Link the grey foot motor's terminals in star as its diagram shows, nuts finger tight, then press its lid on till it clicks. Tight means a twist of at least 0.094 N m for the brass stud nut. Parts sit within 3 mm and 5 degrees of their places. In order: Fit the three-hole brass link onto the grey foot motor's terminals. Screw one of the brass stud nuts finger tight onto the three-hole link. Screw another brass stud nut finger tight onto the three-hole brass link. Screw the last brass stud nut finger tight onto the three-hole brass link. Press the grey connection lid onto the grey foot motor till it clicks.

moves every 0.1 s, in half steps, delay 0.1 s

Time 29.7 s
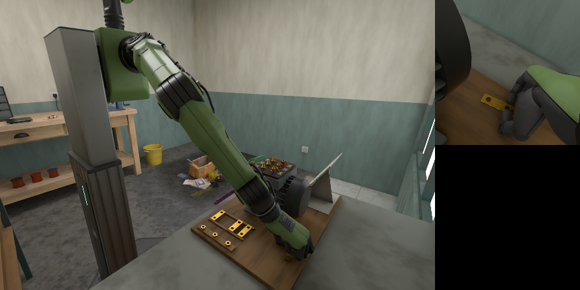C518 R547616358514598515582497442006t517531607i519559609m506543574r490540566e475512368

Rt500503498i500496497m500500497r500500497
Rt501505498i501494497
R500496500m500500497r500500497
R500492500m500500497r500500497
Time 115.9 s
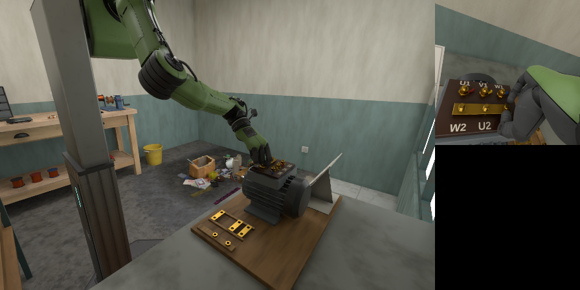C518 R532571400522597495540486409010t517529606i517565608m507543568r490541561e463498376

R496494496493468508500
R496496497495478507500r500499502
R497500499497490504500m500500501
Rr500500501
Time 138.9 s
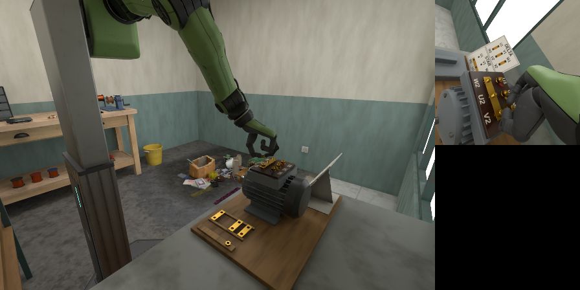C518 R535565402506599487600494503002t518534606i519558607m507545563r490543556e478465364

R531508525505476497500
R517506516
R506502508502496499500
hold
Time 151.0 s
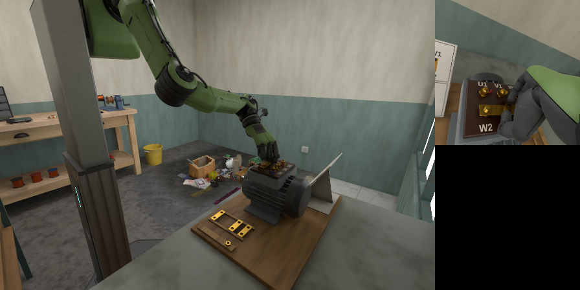C518 R539571407514599493539488409009t517530607i518564607m506543573r490541565e468506390

R503500501484386517500t500504500i500496501
R503500501480390514500t500505500
R501502502481398512500i500495500
R500502500482414509500t500498500i500494500
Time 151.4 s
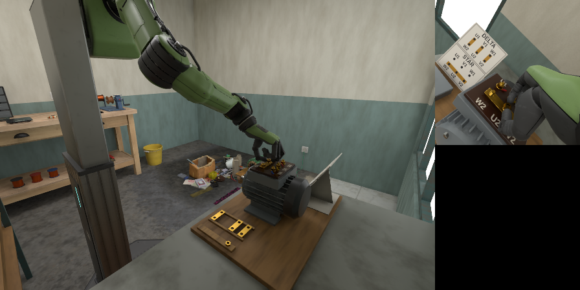C518 R539571407509599488596488474004t517533607i518561608m506543574r490540566e467490371

R502502499483430506500t500498499i500498499
R502502499487450505500t501501498i501497497m500500499r500500499
R500502500490466503500t501505497i501495496m500500497r500500497
Ri501494497m500500497
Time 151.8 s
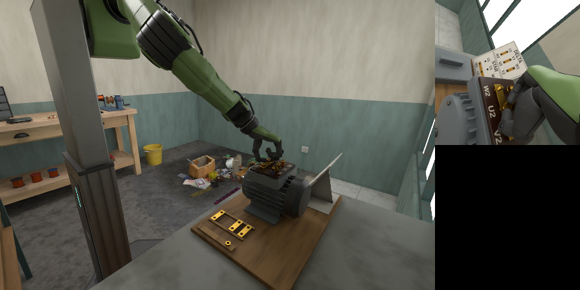C518 R540571406511598482599492512003t518533605i518559607m506543573r490540565e469484368

R498498501500500500500t500502500i501496499m500500497r500500497
R498498501504512498500t500502500i501495498m500500497r500500497
R498498501508522498500t500503499m500500497r500500497
R498500501512538496500i501494497m500500497r500500497
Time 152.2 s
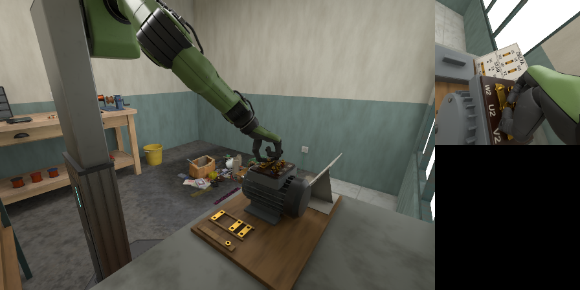C518 R540571406510598483599491510001t518535605i519559608m506543569r490540560e469483367

R498500501515554495500m500500497r500501497
R498498501517568494500m500500497
R498498501518578491500m500500497r500501498
R498498501515586490500t501503499m500501498r500501498
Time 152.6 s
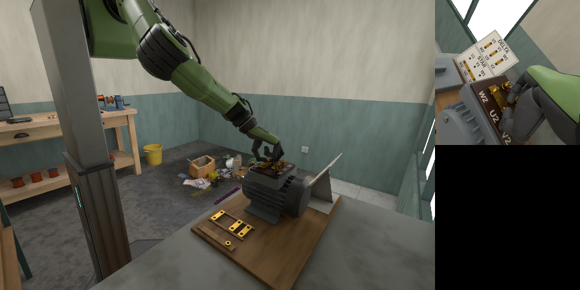C518 R539572407509599490593489466001t517535605i519558607m506543565r490541557e466492372

R498498501515588490500
R496498502514590488500m500501499r499501499
R497498504513590486500m500501499
R499498503511590486500r500501500
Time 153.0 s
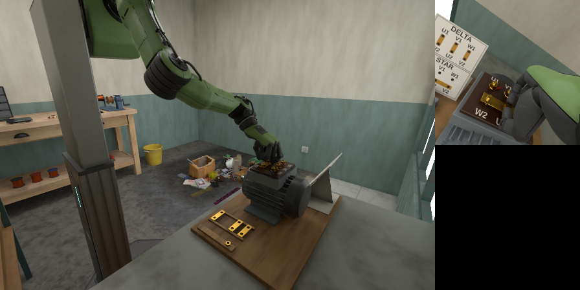C518 R539572407512599494556489418002t518535605i519558607m506545563r489542556e466503384

R499498503509588482500
R499498503506586481500
R499498503503580480500
R499498503501568479500
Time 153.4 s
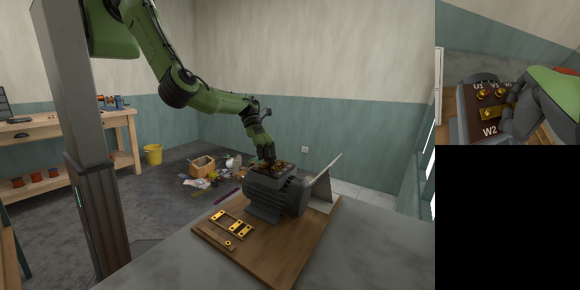C518 R539572407520598490500490401002t518535605i519558607m506545563r490543556e471509397

R499498503499556480500
R499498503499540485500
R499498503499528489500i500496498
R501498502499516494500t500501500i500498500
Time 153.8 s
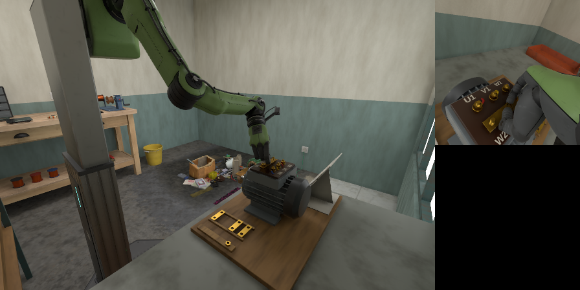C518 R539572407526595484471491405002t518535605i519558607m506545563r490543556e473510403

R501498502499506498500t500499500i500501500
R500498500501484506500t500498500i500502500
R499498498501460515500t500496501i500503499
R498498496498432523500t500497500
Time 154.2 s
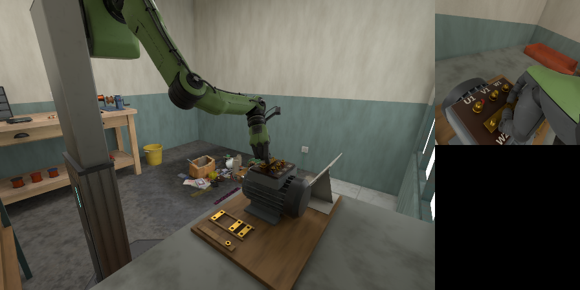C518 R540572408524596486479491403006t518532606i518561608m506545563r490543556e473510401

R500498496497410529500i500502500
R500498496491394527500i500502500m500499505r500498504
R501496497489386523500t500499500m500499506r500499505
R502498499486384521500m500500506r500499505
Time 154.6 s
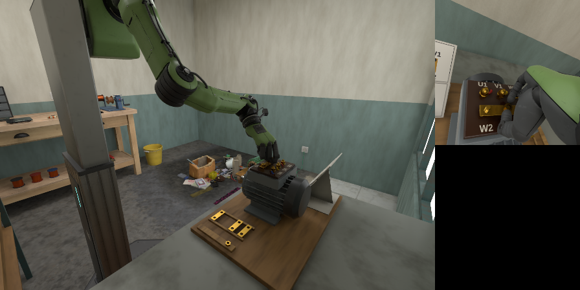C518 R539571407514599493539488409008t518530606i518563607m506544566r490542558e469506390

R501500502484386517500t500504501i500496501m500500507r500499507
R501500502480390514500
R501502502481398512500i500495500
R503502501482414509500t500502500i500494500
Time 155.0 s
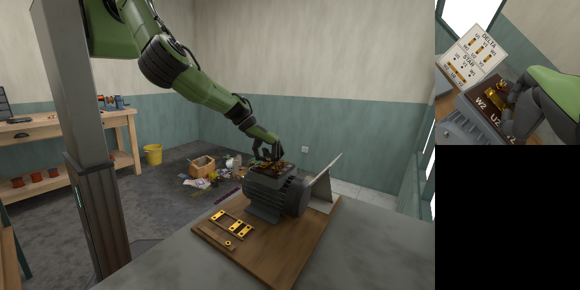C518 R539571407509599488596489475004t518533607i518560608m506544574r490541566e467490371

R500504500483432506500t500499499i500498499
R500502500487450505500t500501498i501496497m500500499r500500498
R500502500490466503500t500504497i501494496m500500497r500500497
Rr500500497
